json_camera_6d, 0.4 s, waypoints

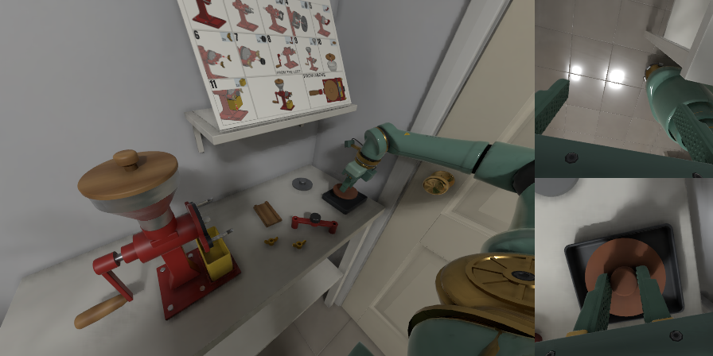R 289 32 651, -15 68 72, 82 -33 47, 28. L -514 315 22, 0 83 56, 82 -32 47, 110. Base. Head -34 34. Camera 454, 0 -83 -57
{"right": {"position": [0.289, 0.032, 0.651], "rotation": [-0.557, -0.659, 0.506, 0.817, -0.326, 0.475], "gripper": 0.028}, "left": {"position": [-0.514, 0.315, 0.022], "rotation": [-0.566, -0.463, 0.682, 0.824, -0.319, 0.468], "gripper": 0.110}, "base": [0.000, 0.000, 0.000], "head": [-0.601, 0.600]}

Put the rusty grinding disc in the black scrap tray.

{"right": {"position": [0.289, 0.052, 0.656], "rotation": [-0.557, -0.660, 0.505, 0.817, -0.327, 0.475], "gripper": 0.001}, "left": {"position": [-0.514, 0.315, 0.022], "rotation": [-0.566, -0.463, 0.682, 0.824, -0.319, 0.468], "gripper": 0.110}, "base": [0.000, 0.000, 0.000], "head": [-0.600, 0.600]}
